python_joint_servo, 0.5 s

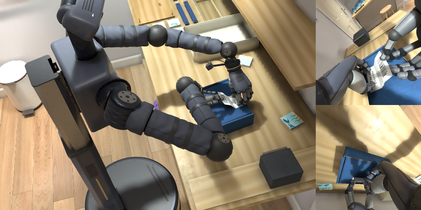R joints 60 43 -86 127 27 -82 -66, 495 -143 906, 91 -24 -34, -21 44 -87, 5, tips 15 41 123, 21 50 126, 4 70 128, -11 63 121, -26 67 110. L joints 72 -7 -81 42 99 -60 -55, 575 -153 868, 0 1 -100, 7 100 1, 35, tips 15 -22 124, 21 -71 125, 4 -72 125, -13 -71 122, -27 -74 109. Torso joints 702. Base. Camera -60 -965 2030, 21 63 -75, 88 -45 -13
right.servo_j([1.050, 0.753, -1.494, 2.221, 0.468, -1.427, -1.152])
right.gripper.move(0.005)
right.move_thumb(0.015, 0.041, 0.123)
right.move_index(0.021, 0.050, 0.126)
right.move_middle(0.004, 0.070, 0.128)
right.move_ring(-0.011, 0.063, 0.121)
right.move_little(-0.026, 0.067, 0.110)
left.servo_j([1.254, -0.115, -1.417, 0.739, 1.731, -1.043, -0.956])
left.gripper.move(0.035)
left.move_thumb(0.015, -0.022, 0.124)
left.move_index(0.021, -0.071, 0.125)
left.move_middle(0.004, -0.072, 0.125)
left.move_ring(-0.013, -0.071, 0.122)
left.move_little(-0.027, -0.074, 0.109)
torso.move(0.702)
base.move(0.000, 0.000, 0.000)

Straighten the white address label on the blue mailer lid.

right.servo_j([1.049, 0.755, -1.494, 2.225, 0.467, -1.428, -1.151])
right.gripper.move(0.011)
right.move_thumb(0.015, 0.036, 0.124)
right.move_index(0.021, 0.055, 0.126)
right.move_middle(0.004, 0.076, 0.128)
right.move_ring(-0.011, 0.067, 0.121)
right.move_little(-0.026, 0.072, 0.110)
left.servo_j([1.248, -0.122, -1.418, 0.721, 1.731, -1.043, -0.967])
left.gripper.move(0.033)
left.move_thumb(0.014, -0.024, 0.124)
left.move_index(0.020, -0.070, 0.125)
left.move_middle(0.003, -0.073, 0.126)
